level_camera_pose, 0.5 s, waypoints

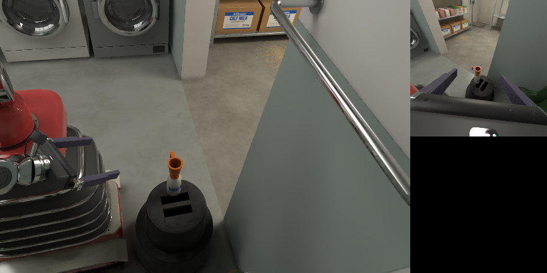R -213 733 498, 60 55 59, 68 5 -73, 128. Camera 1654, 8 77 63, 99 -11 0
R447683375560555559568505427128

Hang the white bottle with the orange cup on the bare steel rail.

R471725390543559568583503444128
